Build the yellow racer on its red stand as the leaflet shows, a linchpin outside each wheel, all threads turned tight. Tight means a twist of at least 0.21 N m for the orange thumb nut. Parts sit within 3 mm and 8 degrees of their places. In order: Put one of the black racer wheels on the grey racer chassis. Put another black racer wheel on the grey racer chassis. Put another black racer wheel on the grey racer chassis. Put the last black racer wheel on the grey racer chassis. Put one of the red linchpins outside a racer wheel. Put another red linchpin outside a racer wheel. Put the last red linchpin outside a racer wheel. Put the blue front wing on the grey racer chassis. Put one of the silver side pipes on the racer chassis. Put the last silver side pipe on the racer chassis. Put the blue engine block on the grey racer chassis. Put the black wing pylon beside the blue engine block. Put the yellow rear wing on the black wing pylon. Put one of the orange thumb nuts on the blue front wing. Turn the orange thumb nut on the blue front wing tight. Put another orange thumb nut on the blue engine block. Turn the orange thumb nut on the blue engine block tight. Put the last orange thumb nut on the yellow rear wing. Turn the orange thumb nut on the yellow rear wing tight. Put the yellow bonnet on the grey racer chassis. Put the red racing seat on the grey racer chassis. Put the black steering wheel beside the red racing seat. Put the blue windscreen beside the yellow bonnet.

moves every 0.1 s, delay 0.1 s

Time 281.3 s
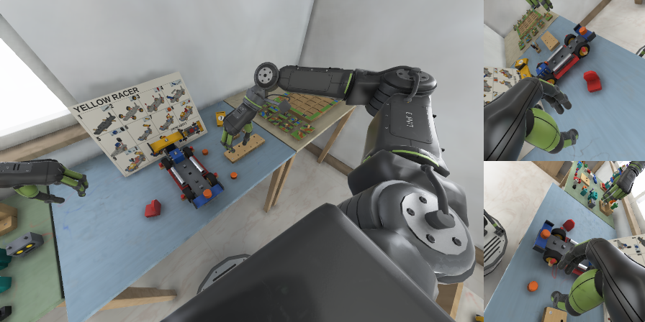C552 R498601347500600500415500447035t514522624i524572625m507572625r490540566l478539560e583547336 L385601301500600500415500447033t516477624i524430626m506429625r490459566l479461559e375556216

B512449575
B511450573
B510453569
B510457564
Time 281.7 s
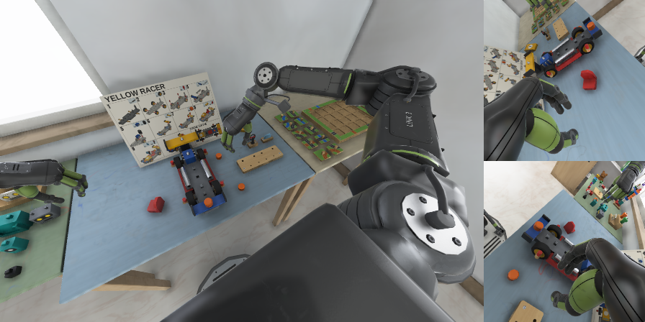C552 R497601347500600499415499447035t514522624i524572625m507572625r490540566l478539560e583547336 L385601300500600499415500447033t516477624i524430626m506429625r490459566l479461559e374556215

B509462556
B507469547
B504476536
B503484524
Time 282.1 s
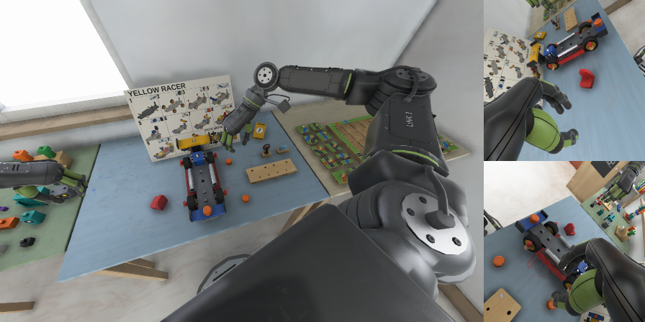C552 R497601347500600499415499447035t514522624i524572625m507572625r490540566l478539560e583547333 L384601300500600499415499447033t516477624i524430626m506429625r490459566l479461559e373556215

B501492511
hold
hold
hold
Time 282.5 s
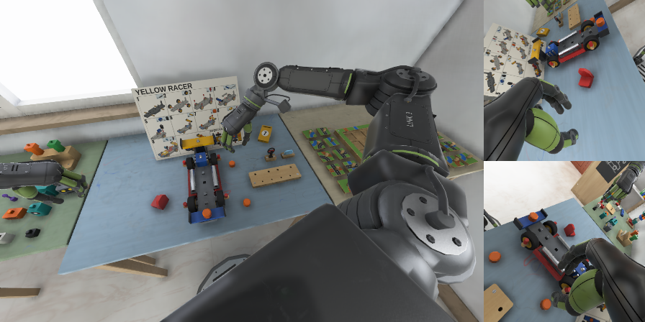C552 R497601347500600500415500447035t514522624i524572625m507572625r490540566l478539560e584547332 L385601300500600500415500447033t516477624i524430626m506429625r490459566l479461559e372556216

hold
R505509486500493500500i500501501
R509520471501485500500m500501500
R512529459501479500500t501499500
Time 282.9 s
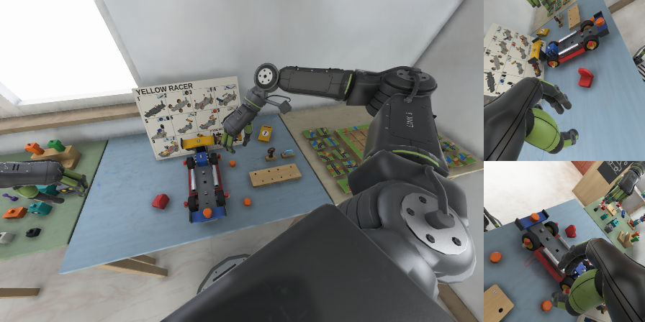C552 R499604343500600500419500441035t514522624i524572626m507572625r490540566l478539560e586549331 L385601300500600499415500447033t516477624i524430626m506429625r490459566l479461559e373556217

R513534451500474500500m500501500
R513536451500474500500e498509502
R512534456501477500500
R509531468501483500500
